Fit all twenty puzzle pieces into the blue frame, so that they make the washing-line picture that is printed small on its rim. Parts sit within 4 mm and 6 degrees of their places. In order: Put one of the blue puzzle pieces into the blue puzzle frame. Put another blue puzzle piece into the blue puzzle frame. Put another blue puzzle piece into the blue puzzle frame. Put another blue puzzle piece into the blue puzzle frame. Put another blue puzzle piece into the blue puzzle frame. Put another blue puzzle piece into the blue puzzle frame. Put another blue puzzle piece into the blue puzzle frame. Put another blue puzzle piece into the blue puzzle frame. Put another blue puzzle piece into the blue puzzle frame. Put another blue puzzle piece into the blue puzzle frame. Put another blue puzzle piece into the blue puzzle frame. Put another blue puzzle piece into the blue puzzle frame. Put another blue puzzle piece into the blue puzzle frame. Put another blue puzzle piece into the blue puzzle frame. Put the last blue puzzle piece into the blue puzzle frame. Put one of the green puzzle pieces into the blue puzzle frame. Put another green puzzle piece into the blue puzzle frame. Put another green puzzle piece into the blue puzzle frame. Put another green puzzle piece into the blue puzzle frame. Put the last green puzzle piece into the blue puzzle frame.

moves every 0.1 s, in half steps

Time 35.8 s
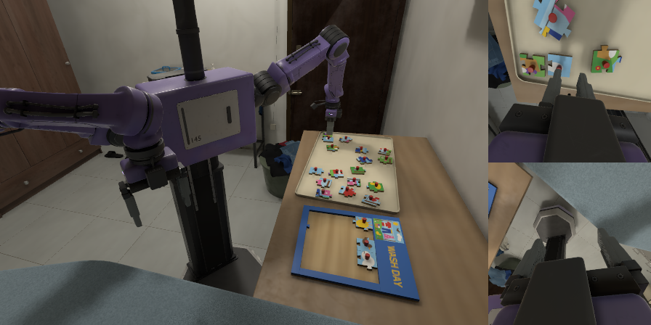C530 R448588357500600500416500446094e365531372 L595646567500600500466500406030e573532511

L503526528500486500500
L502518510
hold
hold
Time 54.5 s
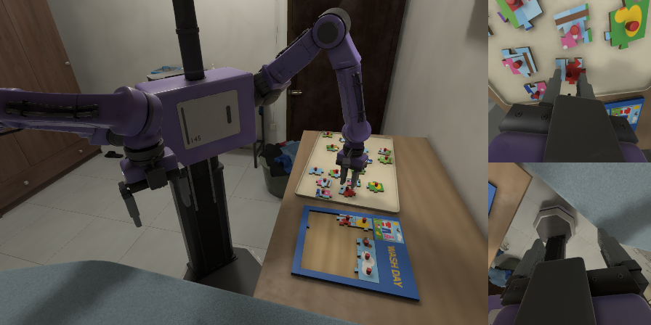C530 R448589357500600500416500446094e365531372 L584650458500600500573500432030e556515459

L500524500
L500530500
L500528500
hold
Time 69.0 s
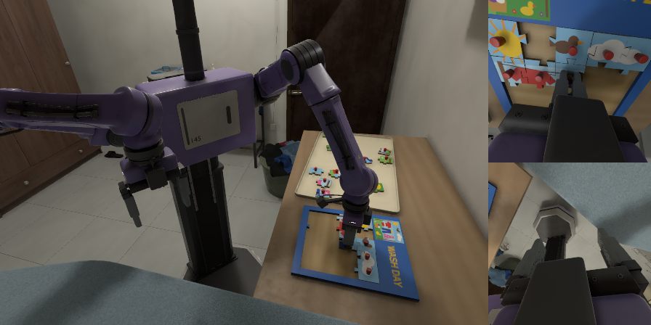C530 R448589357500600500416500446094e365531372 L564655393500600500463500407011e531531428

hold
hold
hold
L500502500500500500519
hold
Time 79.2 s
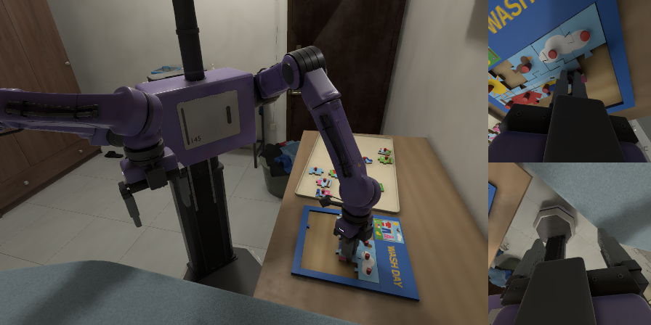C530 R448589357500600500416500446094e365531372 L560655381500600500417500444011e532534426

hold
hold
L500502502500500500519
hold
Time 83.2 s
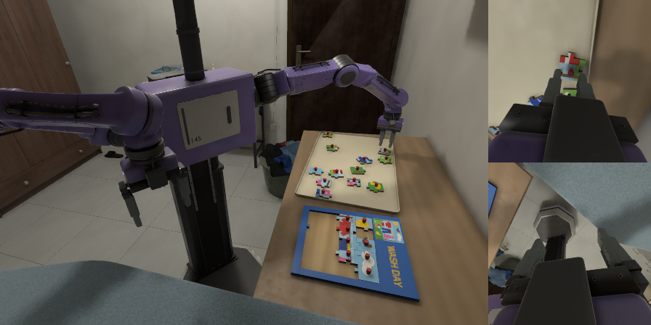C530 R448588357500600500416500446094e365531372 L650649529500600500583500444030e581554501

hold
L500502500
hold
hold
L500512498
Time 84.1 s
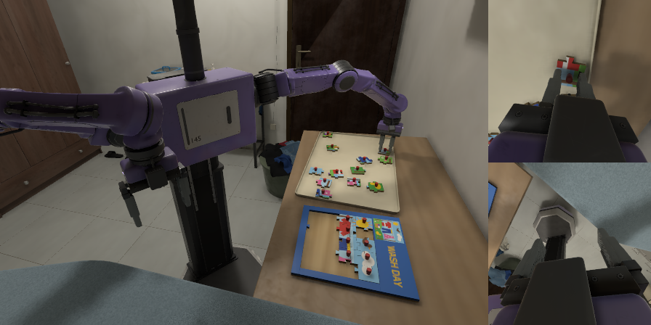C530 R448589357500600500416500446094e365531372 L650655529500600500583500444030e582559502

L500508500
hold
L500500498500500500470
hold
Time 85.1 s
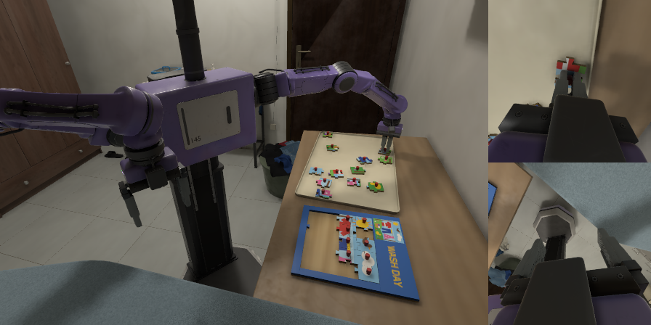C530 R448589357500600500416500446094e366531372 L650655529500600500583500444011e582560502

L483450477500524500500
L465442461500538500500
L442446432500556500500e482388439
L421458410502568500500
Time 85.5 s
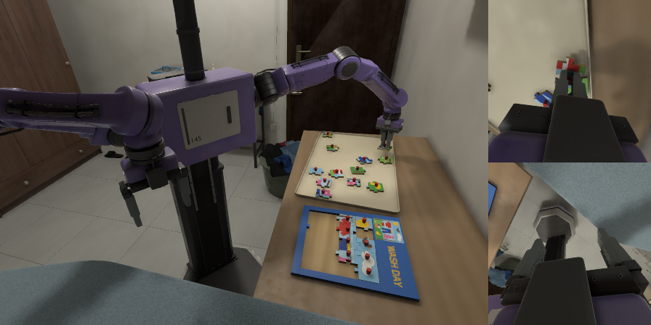C530 R448588357500600500416500446094e366531372 L645646523501600499569499428011e580544496

L405476395502576502500
L399488389502580502500
L399498387500580504500
L399500385500580502500
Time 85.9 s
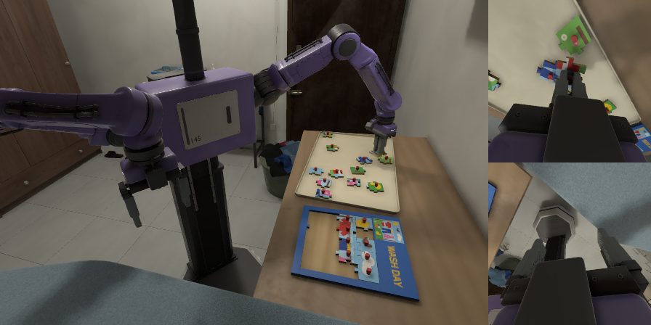C530 R448589357500600500416500446094e366531372 L629643503501600500527500404011e573527485

L399502387500580502500
L399500385500582502500
L399500385500582502500
L401500385500582502500
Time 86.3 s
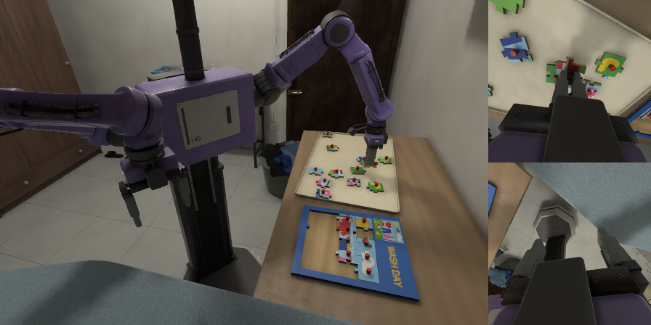C530 R448589357500600500416500446094e366531372 L611643482501600501476501403011e565517478

L401500387500580502500
L401500387500580502500
L401500387498578502500
L403500387498580502500
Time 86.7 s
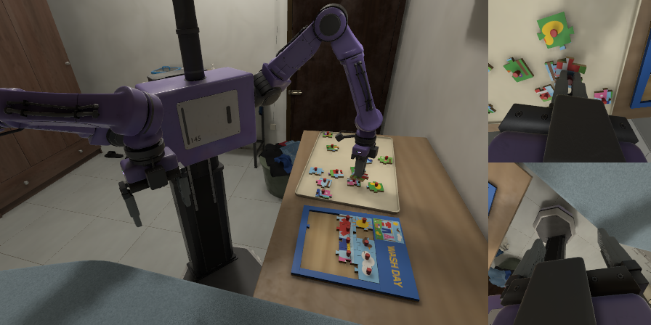C530 R448589357500600500416500446094e366531372 L593643461500600501432501427011e558512469

L403500389498580502500
L403500389500580500500
L401502389500578500500
L403504389500578500500
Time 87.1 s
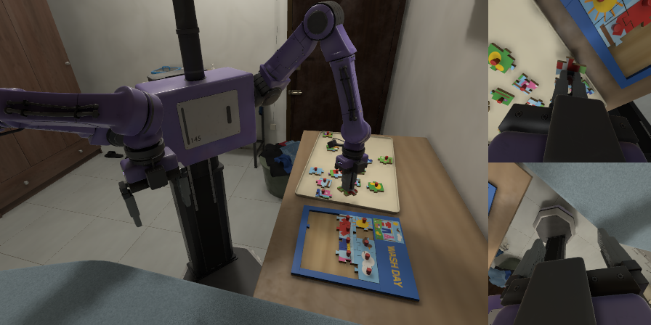C530 R448588357500600500416500446094e366531372 L576643440501600501405501469011e550510459

L411512399498576502500
L425522412498572502500
L446534436498560502500
L463540457500548502500
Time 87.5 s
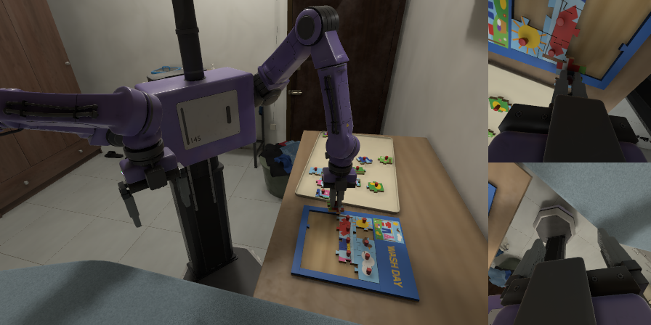C530 R448589357500600500416500446094e366531372 L562646424500600500401500515011e544513449

L481536477500530500500
L492526488498516500500
L498514496498506500500
hold
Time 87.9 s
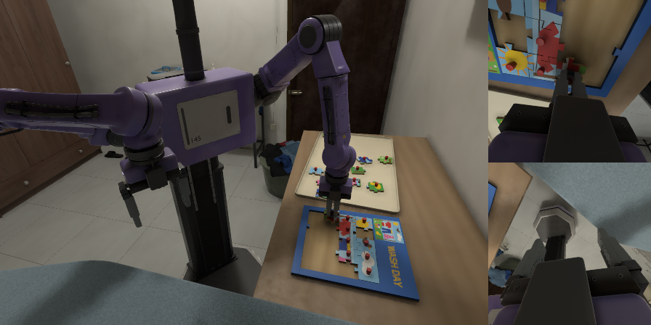C530 R448589357500600500416500446094e366531372 L559652421500600500404500529011e545518445

hold
hold
L502502502
L502504502
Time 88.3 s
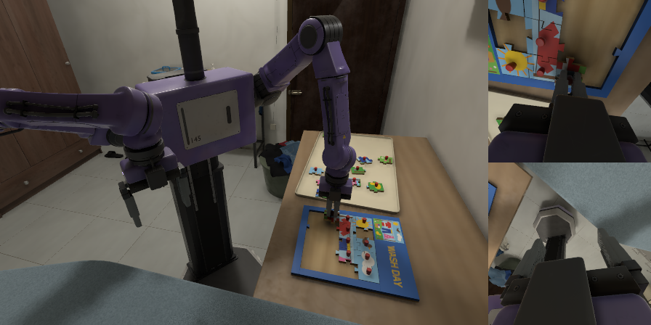C530 R448589357500600500416500446094e365531372 L559652421500600500404500529011e545518445

L502508502
L500510502
L500514502
L500514500
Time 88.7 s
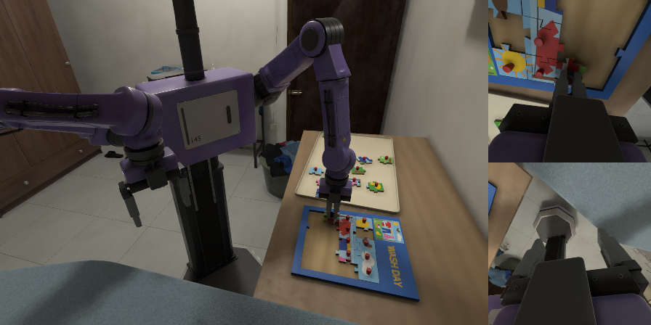C530 R448589357500600500416500446094e365531372 L559654421500600500404500529011e546519444

L500510500
hold
hold
hold
L500500500500500500519
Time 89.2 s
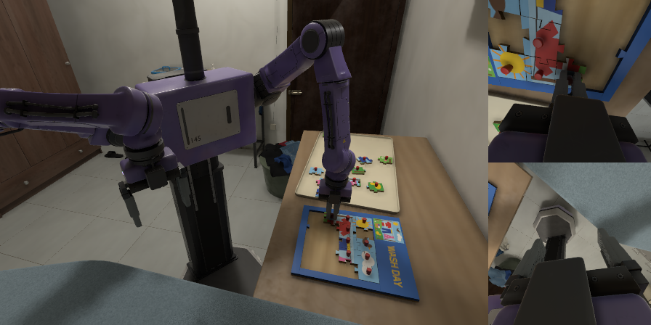C530 R448589357500600500416500446094e366531372 L559655421500600500404500529011e546520443

hold
hold
hold
L500492500
L500476500
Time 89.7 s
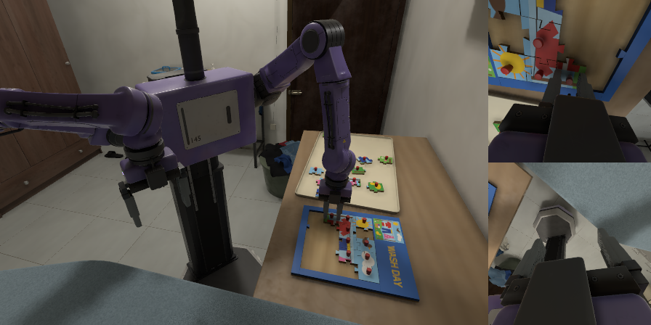C530 R448589357500600500416500446094e366531372 L559655421500600500404500529030e546520443

L500448500
L500420500
L500412500
L500424502
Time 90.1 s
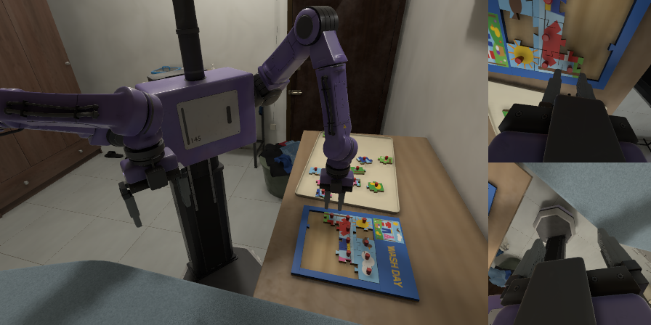C530 R448589357500600500416500446094e366531372 L559643421500600499404500529030e543511450

L500452502e477468525
L500476500e486486510
hold
L500500500
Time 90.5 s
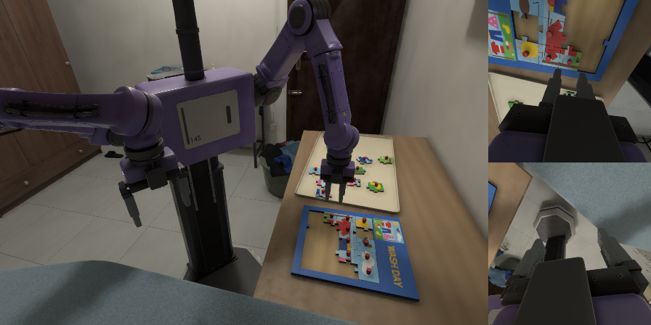C530 R448589357500600500416500446094e366531372 L559636421500600500404500529030e540507454

hold
hold
B497500496
B490500485
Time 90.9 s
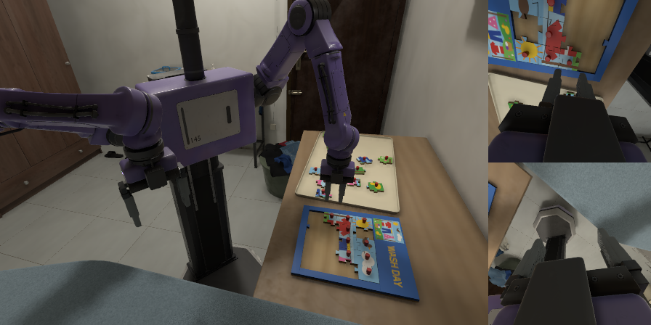C530 R447589358500600500415500447094e365531372 L559637421500600500404500529030e539507454

B479501468
R494498506 L496496502 B469501452
R490496508 L492494504500502498500 B460502439
L494496504 B454503431
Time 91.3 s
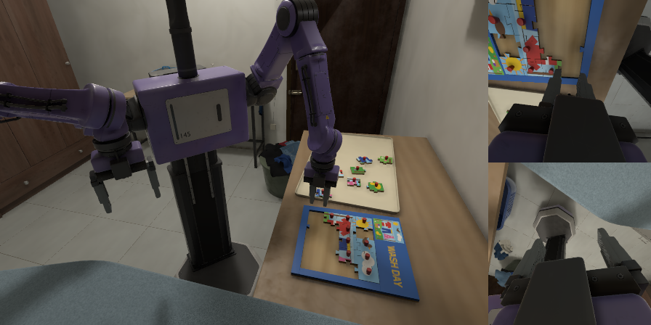C530 R424589371500600501409500459094e348531393 L544637417500600500410500543030e531507453

B451503426
R500500502 L500500500 B452503429
B456503434
B462502443
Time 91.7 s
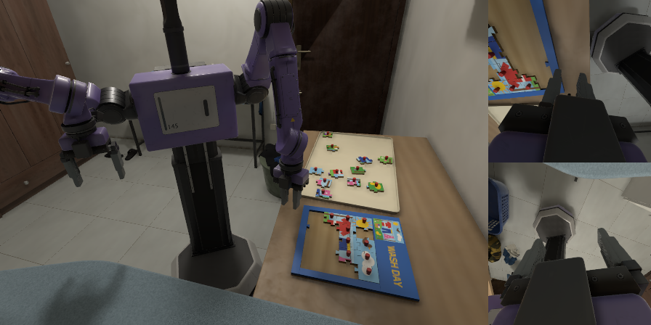C530 R395588396500600500402500478094e325531433 L522636417501600500420500561030e516507454

L502502498 B470501457
R504500496 B481501473
L506504498
R506502492
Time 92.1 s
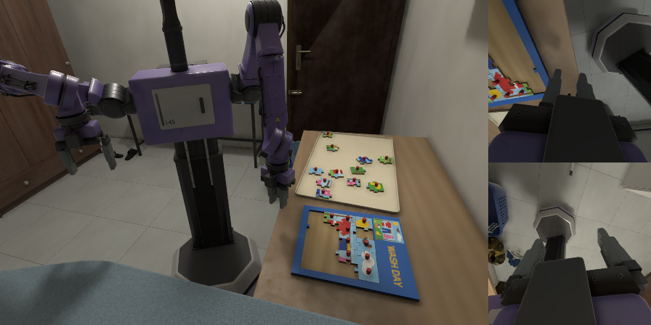C530 R387588406500600500401500485094e318531452 L515636418501600500425501566030e510507455

hold
hold
hold
L500498504
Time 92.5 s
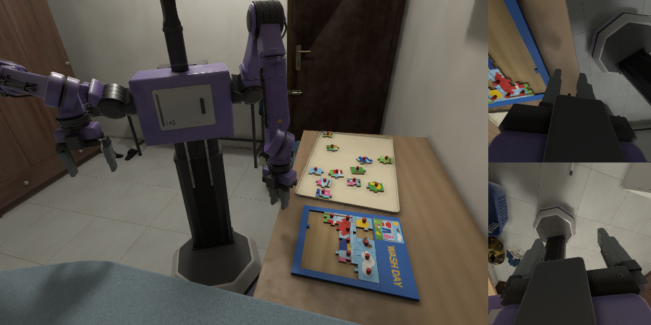C530 R388589404500600500401500485094e318531451 L515637418500600500425500566030e510507455

L508500506500494500500
L518502509500488500500
L533500519500472500500
L545500529500456500500
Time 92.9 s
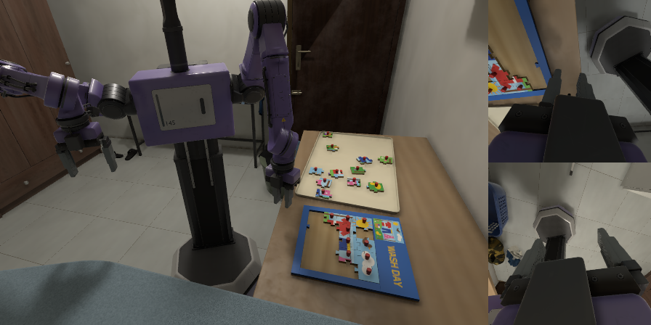C530 R388589404500600500401500485094e318531451 L519637420500600500418500557030e511506456

L559498542500434500500
L571500550500418500500
L576500556500408500500
L574502560500404500500
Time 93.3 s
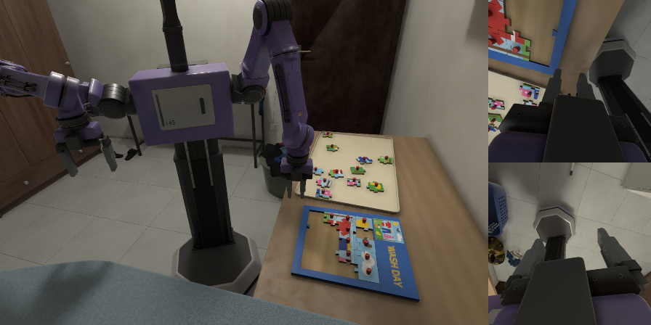C530 R388589404500600500401500485094e318531451 L532637429500600500400500509030e515505459

L570502566500404500500
L568502568500404498500
L564502574500404498500
L562504574500404500500
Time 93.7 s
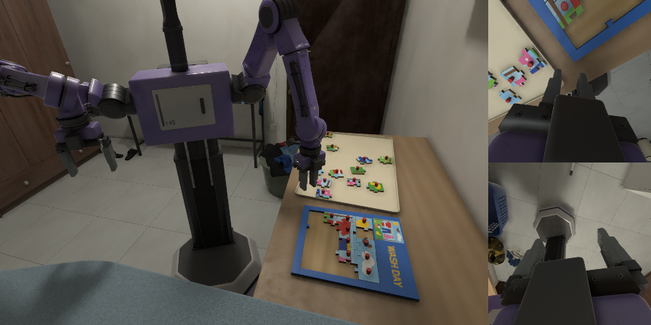C530 R388589404500600500401500485094e318531451 L544637442500600500414500449030e520504463

L556504578500406500500
L554506582502406500500
L548506583502404500500
L544506585500404500500
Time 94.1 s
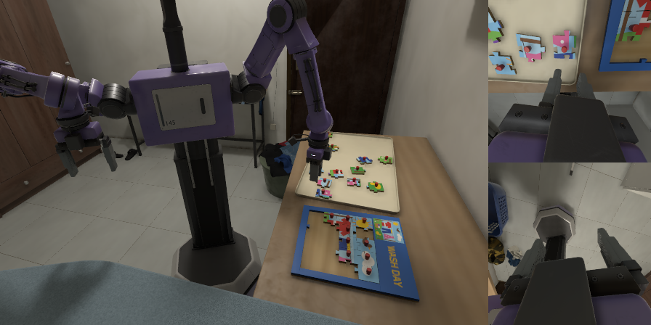C530 R388589404500600500401500485094e318531451 L553638457500600500458500409030e526504467

L537508587500404498500
L535510591500406498500
L531512591502406500500
L527512591500406500500
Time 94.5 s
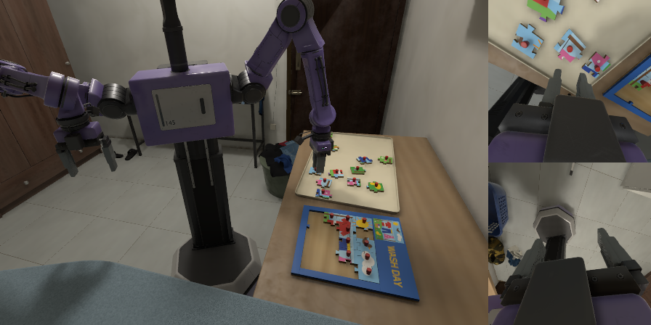C530 R388589404500600500401500485094e318531451 L559640474500600500518500402030e534505474

L521516591500404500500
L517520591500404500500
L512526584502408500500
L510528572502414500500
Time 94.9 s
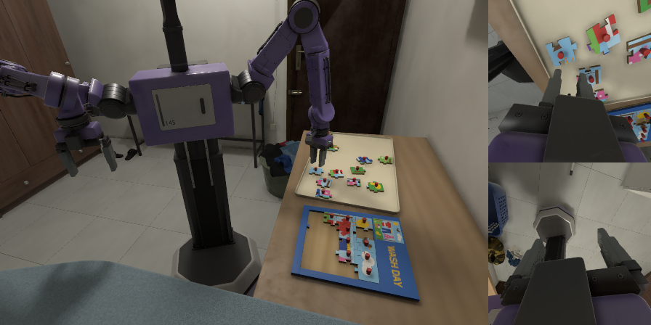C530 R388589404500600500401500485094e318531451 L562644490500600499570500429030e542507483

L504528552502428500500
L503528536502444500500
L501522518500464498500
L500518508500480498500
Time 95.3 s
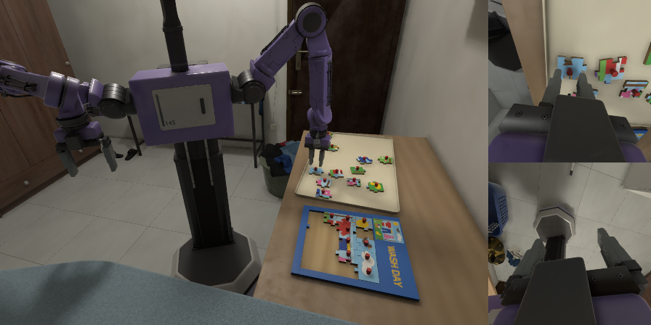C530 R388589404500600500401500485094e318531451 L562649496500600500590500456030e548511490

L500508502500492500500
hold
L500500500
hold
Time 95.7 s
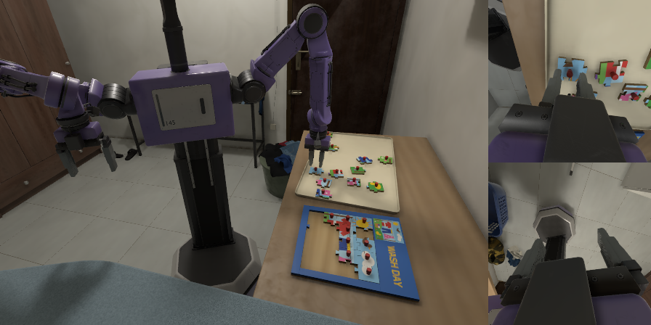C530 R388589404500600500401500485094e318531451 L562650496500600500591500458030e549512491

hold
L500512498
L502526498
L502532498
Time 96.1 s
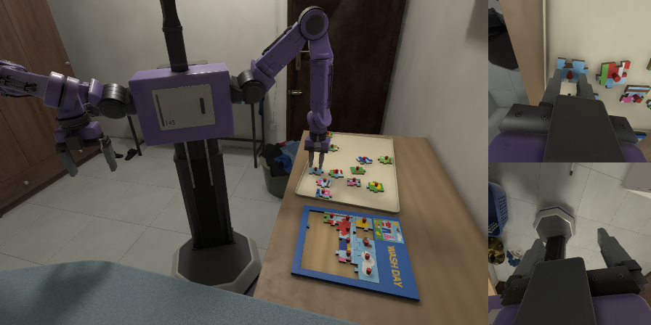C530 R388589404500600500401500485094e318531451 L562652496500600500591500458030e551513492

L502528498
L500518500
hold
hold
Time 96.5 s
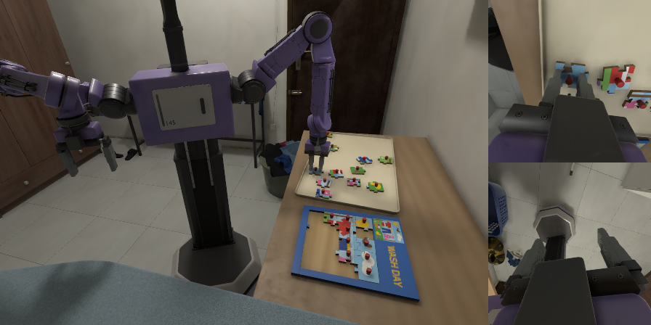C530 R388589404500600500401500485094e318531451 L563656496500600500591500458030e555517495

L500498500500500498470
hold
L500500500
hold
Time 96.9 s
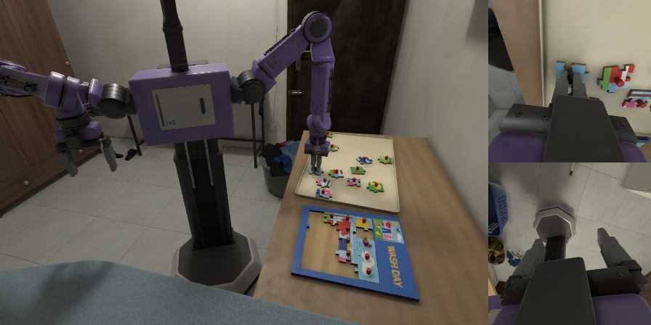C530 R388589404500600500401500485094e318531451 L563655496501600500591499458011e554517496

hold
hold
L500490498500504500500
L502476496500512500500
L504458484500528500500
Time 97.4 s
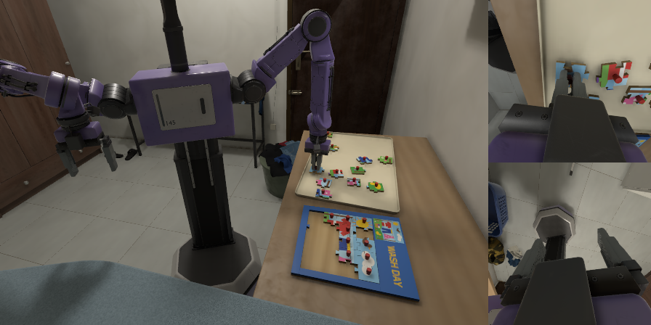C530 R388589404500600500401500485094e318531451 L563653495501600500589499454011e553515495

L503448468500544500500
L506448440500564500500
L510456416500580502500e437476404
L515472398502592502500
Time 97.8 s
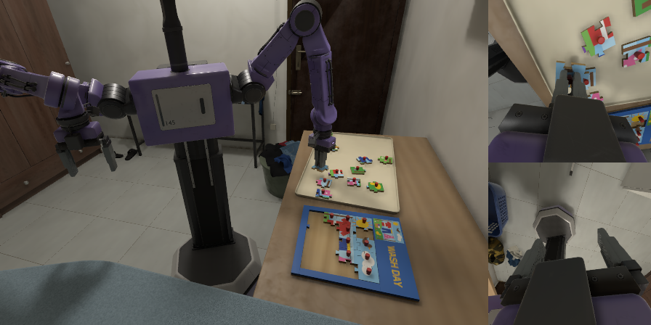C530 R388589404500600500401500485094e318531451 L565644484501600500562500422011e543509481

L517486390500594502500
L517496388500596500500
L519498389498594500500
L519498389498594500500
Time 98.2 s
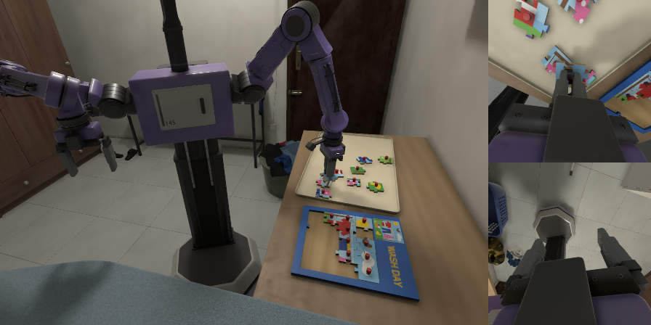C530 R388589404500600500401500485094e318531451 L568643464500600500506500400011e536510467

L519498389498594500500
L517500386500594500500
L517500388500594500500
L517500388500594500500
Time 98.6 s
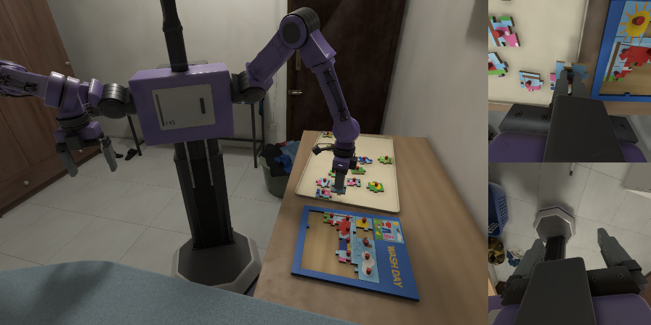C530 R388589404500600500401500485094e318531451 L572643443500600501449501414011e534514460

L517498388498594500500
L519500389498594500500
L519500389498594500500
L517504388500594500500
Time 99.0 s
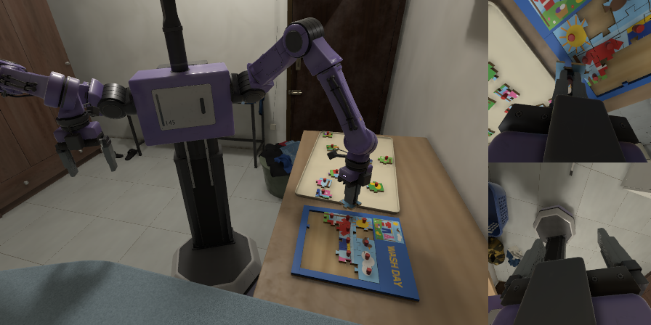C530 R388589404500600500401500485094e318531451 L575643423500600500409500459011e537520456

L517508390500594500500
L515518402498590498500e519558471
L514526418498584500500
L510534442498572500500
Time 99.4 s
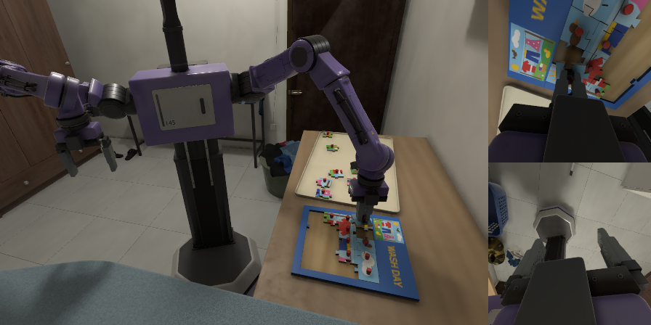C530 R388589404500600500401500485094e318531451 L578646405500600501401500514011e540530451

L507534462498556500500
L503530482498536498500
L502522492498520498500
hold
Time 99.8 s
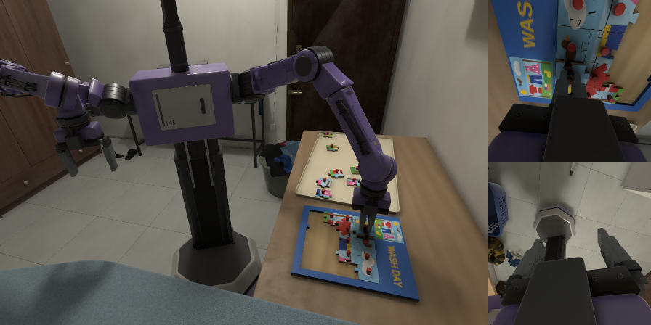C530 R388589404500600500401500485094e318531451 L579652402501600500407501536011e543537449

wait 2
L500500500
L502502500
L502504500
L502506500
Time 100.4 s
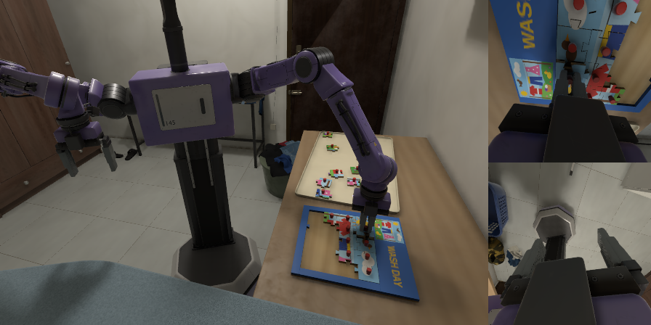C530 R388589404500600500401500485094e318531451 L579652402501600500407501536011e543537449

L500508500
L500510500
L500512500
L500514500
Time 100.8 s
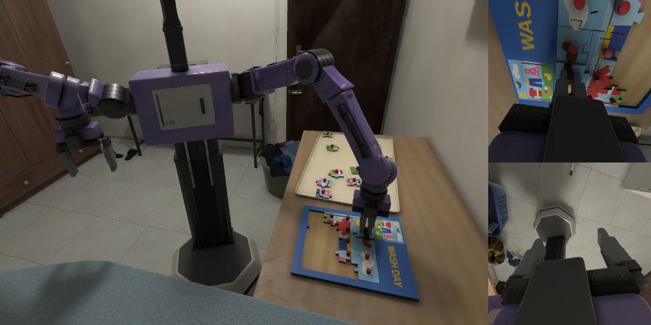C530 R388589404500600500401500485094e318531451 L579654402501600500407501536011e544539449

L500512500
hold
hold
L500502500500500500519
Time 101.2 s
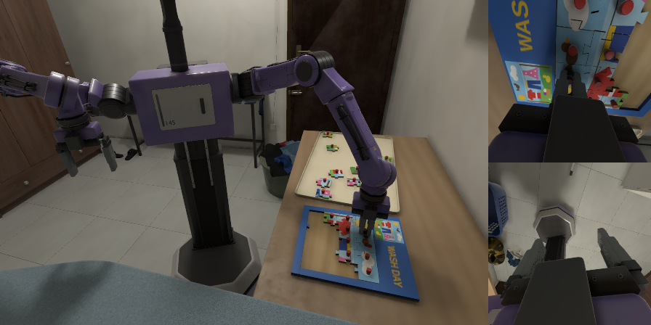C530 R388589404500600500401500485094e318531451 L579655402501600500407501536011e544540448

hold
hold
hold
L500496502
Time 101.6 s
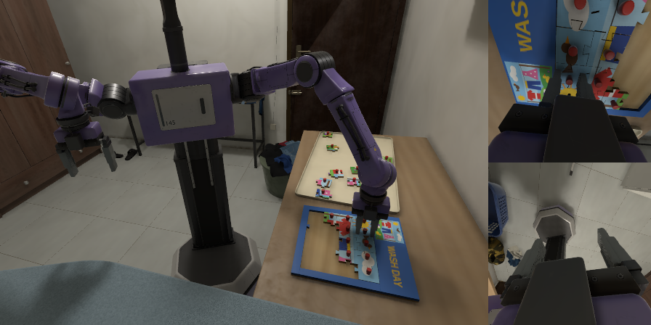C530 R388589404500600500401500485094e318531451 L579655402501600500407501536030e544540448

L500484502500496500500
L500470506500488500500
L495452524500474500500
L491444548500460500500
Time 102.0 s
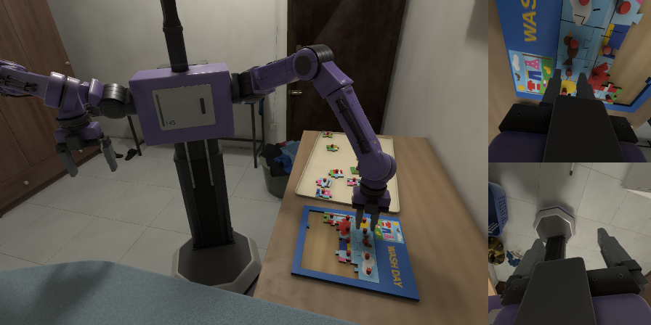C530 R388589404500600500401500485094e318531451 L579650404501600500404501526030e543536450

L485446586500440500500
L481460615500424502500
L478478639500414502500
L476490645500412502500
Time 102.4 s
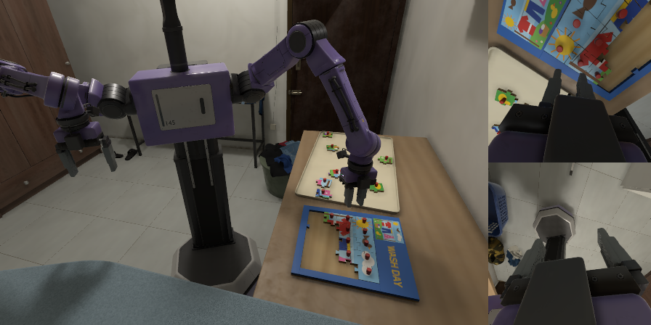C530 R388589404500600500401500485094e318531451 L575643425501600499402500480030e539521457

L476498647502412502500
L476500645502412502500
L476502645502412500500
L476504645502412500500
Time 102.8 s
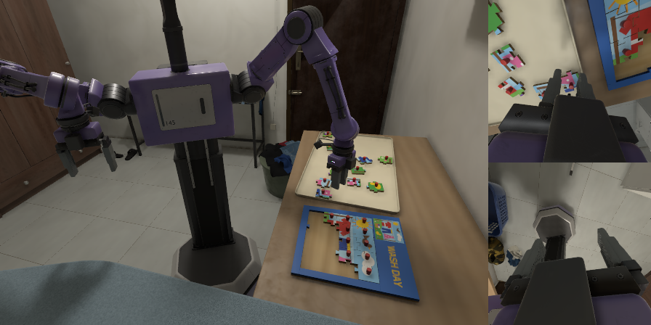C530 R388589404500600500401500485094e318531451 L571643451501600499427500431030e538512466

L478508633502414500500
L481516615500420502500
L485524588500432502500
L490530564502448500500
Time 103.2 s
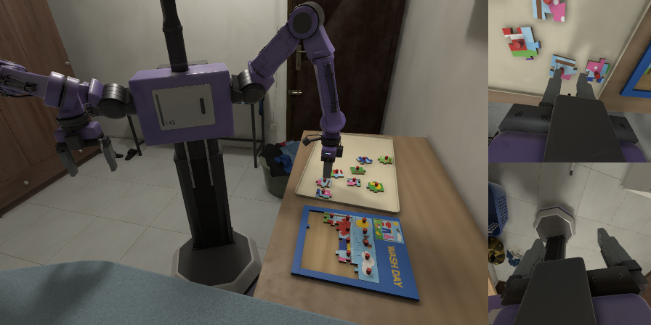C530 R388589405500600500401500485094e318531451 L567646471500600499468499405030e542510475

L495528536502466500500
L497522518502482500500
L500512506500492500500
L500506502
